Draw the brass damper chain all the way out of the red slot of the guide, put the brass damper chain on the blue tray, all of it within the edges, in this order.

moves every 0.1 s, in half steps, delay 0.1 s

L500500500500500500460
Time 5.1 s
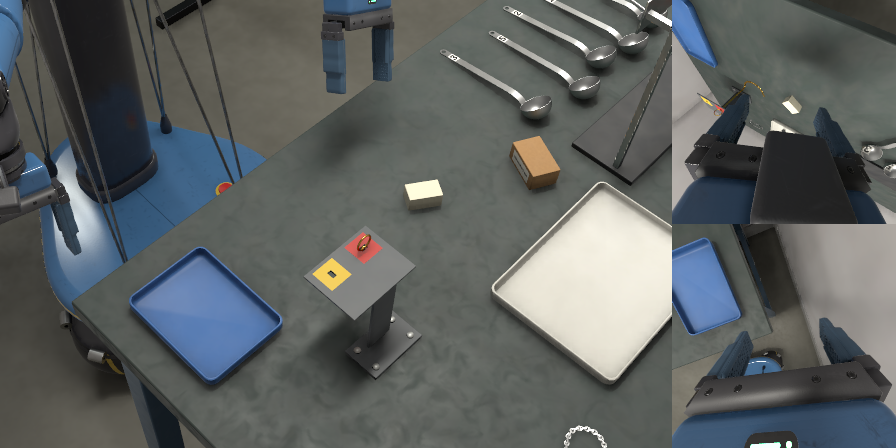C554 R419738404514593466419492442094e392711496 L518737482506582444566539564094e471711578

L500496496500498502460
L500492490500494504460
L500486478500488508500
L500480466500480514460
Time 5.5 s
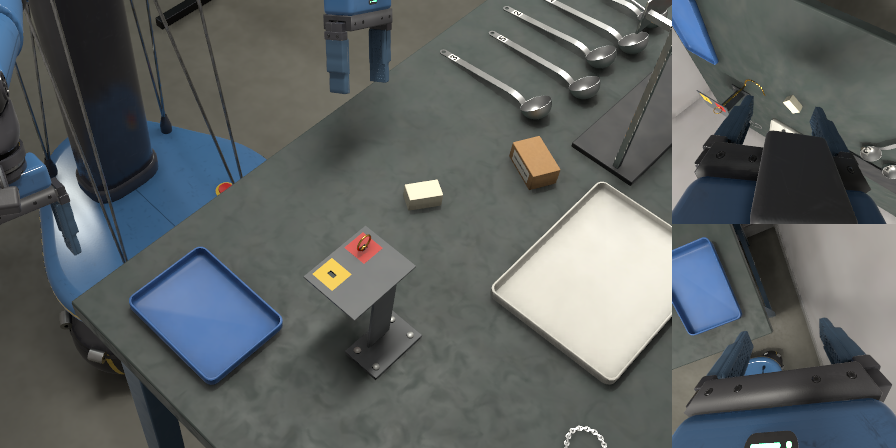C554 R419738404514593466419492442094e392711496 L518736480506583444561541568068e472711576

L500476456500474518460
L500474450500472522472
L500472446500470522500
L502474446502470522500
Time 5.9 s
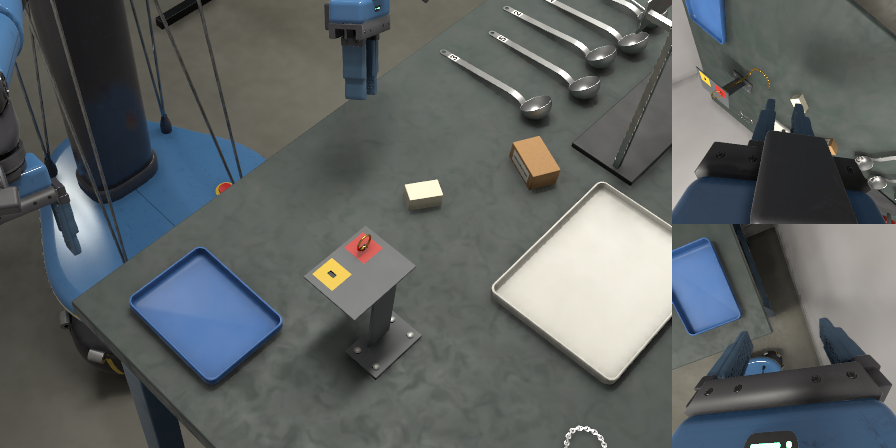C554 R419738404514593466419492442094e392711496 L518730469505584445538549578026e477709566

L500476446502470522500
L500476444500470522500
L500478442500470522500
L502480444500470520500
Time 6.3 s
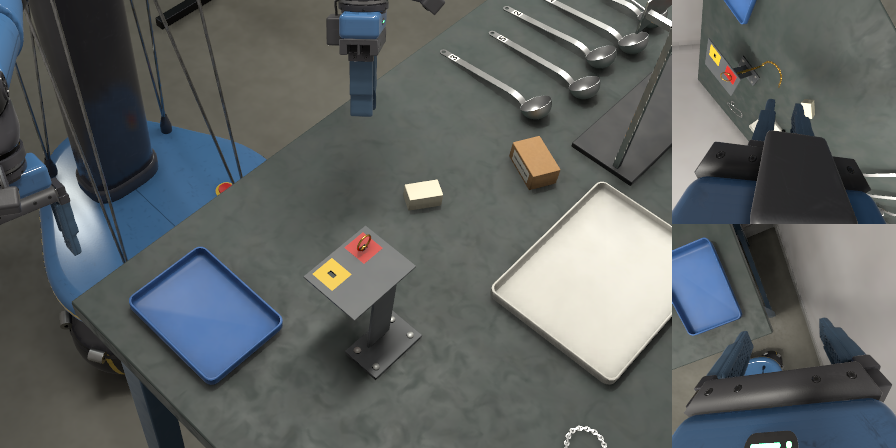C554 R419738404514593466419492442094e392711496 L518725456503585447510552585026e482704553

L502480444500470520500
L500482442500470522500
L500484442500468522500
L500488442500468522500
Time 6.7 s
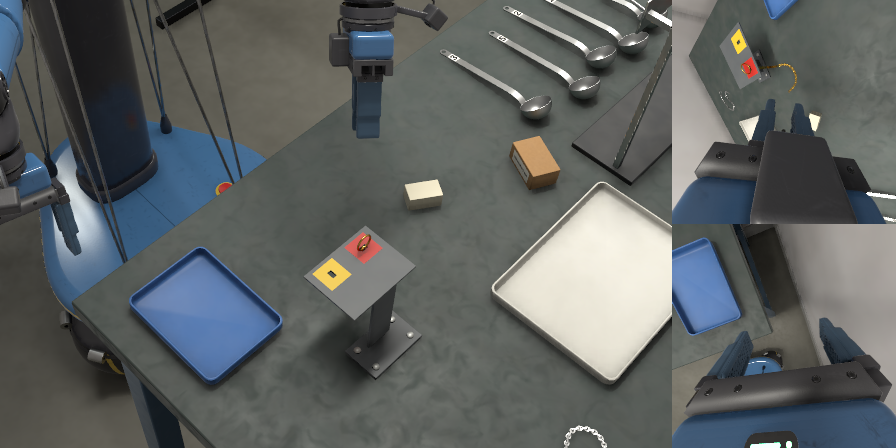C554 R419738404514593466419492442094e392711496 L519722443502586448482551584026e486698542

L500490440500470522500
L500492440500470520500
L500496440500470520500
L500502442500470522500
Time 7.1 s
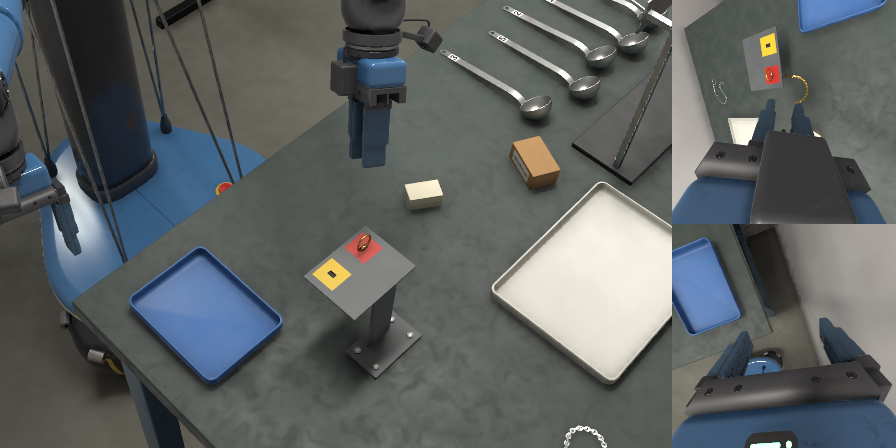C554 R419738404514593466419492442094e392711496 L519720430500586449455545577026e489691531

L500508450500474520500
L500516460500478516500
L498516472500482512500
L498512484498488508500
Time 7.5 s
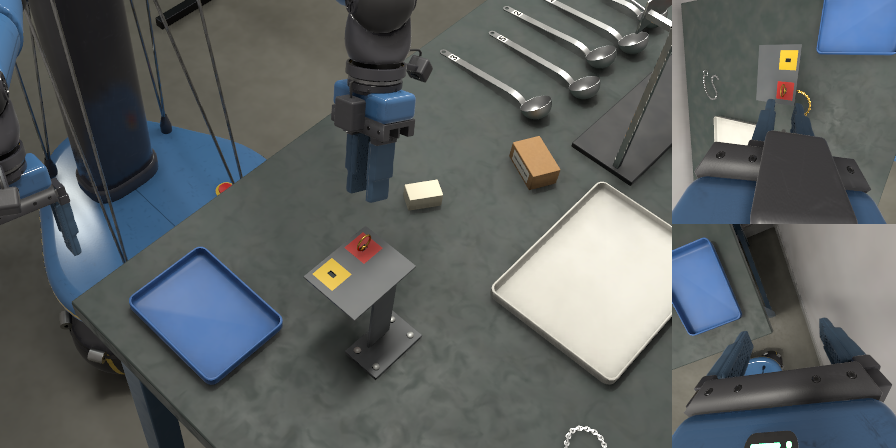C554 R419738404514593466419492442094e392711496 L518723420497586449436538567026e491684524

L500506494
L500502500500498500500
hold
hold
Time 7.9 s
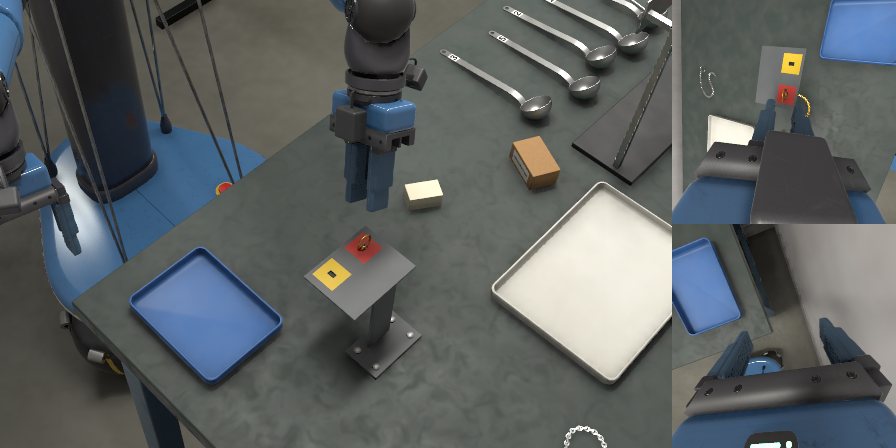C554 R419738404514593466419492442094e392711496 L518724420498586449434537565026e491683524

L500500498
L498508496
L496516492
L496526486500498502500
L498532482500494504500
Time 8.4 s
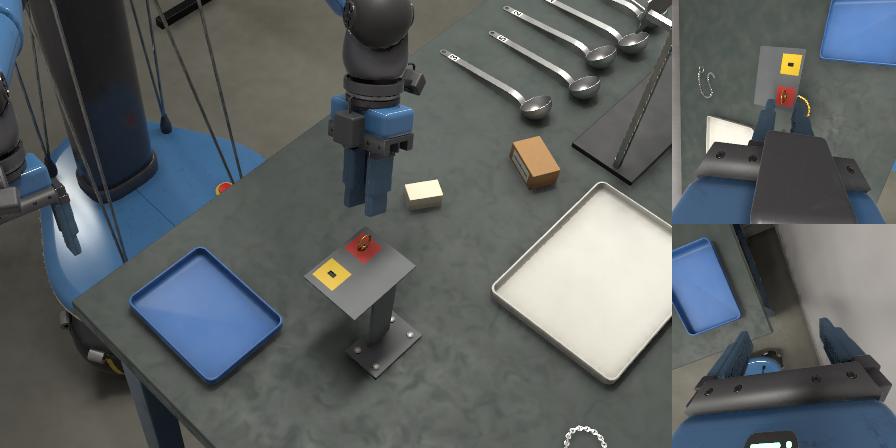C554 R419738404514593466419492442094e392711496 L518727418498586449434537565026e491682522

L498532484
L498526486
L500516490
L500510494
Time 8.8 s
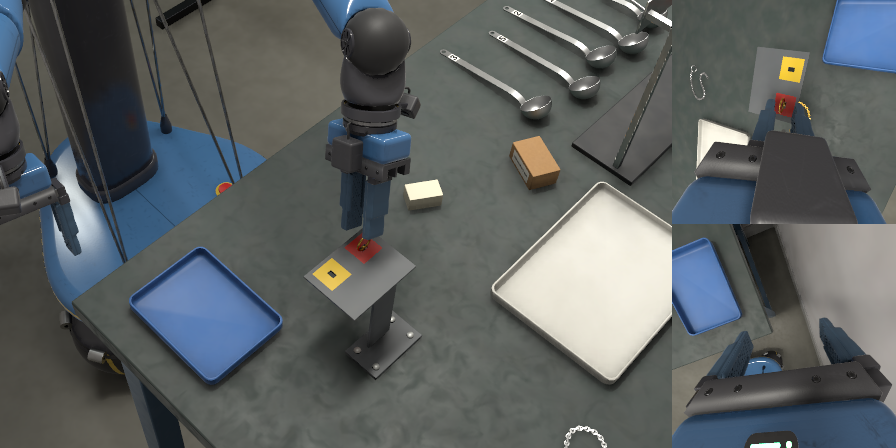C554 R419738404514593466419492442094e392711496 L517734415497586449432536564026e491679519

hold
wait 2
L500500500500500500474
hold
hold
